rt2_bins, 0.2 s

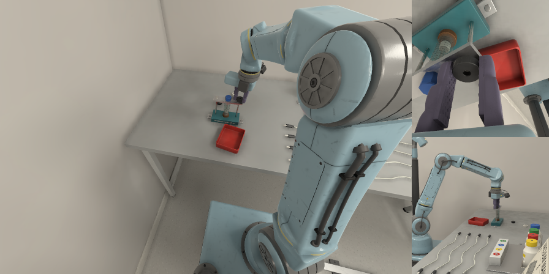R 496 156 124, 0 0 -100, -33 -95 1, 24. Camera 13 200 489, 60 12 -79, 20 -98 0

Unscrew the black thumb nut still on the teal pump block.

0 128 128 128 128 128 129 133
